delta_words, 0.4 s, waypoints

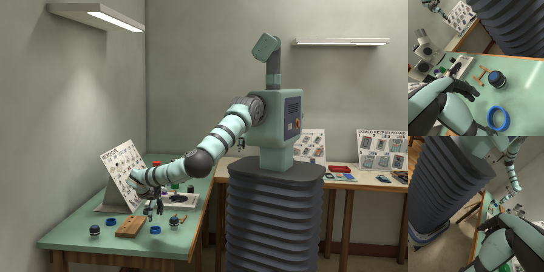R 222 410 1925, 0 100 0, -36 0 -93, 59, tips 12 -10 103, 12 88 104, 5 37 62. L -185 559 1304, 1 100 0, -37 0 -93, 60, tips 12 -3 105, 20 -75 106, 5 -75 105. Base. Camera 631, 0 17 98, 100 -2 0

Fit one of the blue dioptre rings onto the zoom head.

R right 0 open 1t500500500i500501500m500501501 L right 1 down 55 away 1 ccw 1 close 1t500500500i500500500m500500500 B500500500
